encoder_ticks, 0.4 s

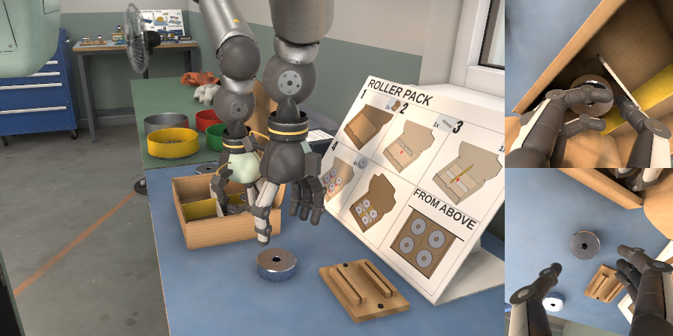R joints 88 44 -110 113 -72 -9 129, 446 -211 893, -1 0 -100, 87 49 -1, 84, tips 0 -52 145, 23 50 147, 0 50 147, -23 50 147. L joints 84 -2 -118 92 -66 -12 135, 429 -36 823, 8 6 -99, -66 75 -1, 75, tips 0 50 143, 23 18 117, 0 -42 148, -23 17 118. Torso joints 803. Base. Camera 224 -747 1234, 27 88 -39, 95 -30 -1
3053,2543,801,3337,1233,1942,3515,84,0,-52,145,23,50,147,0,50,147,-23,50,147,3001,2028,709,3090,1295,1913,3583,75,0,50,143,23,18,117,0,-42,148,-23,17,118,803,0,0,2048

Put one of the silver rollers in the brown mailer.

3053,2543,801,3337,1233,1942,3515,85,0,-52,145,23,51,147,0,51,147,-23,51,147,3000,2028,708,3091,1295,1912,3585,55,0,29,141,23,18,118,0,-41,148,-23,18,118,803,0,0,2048
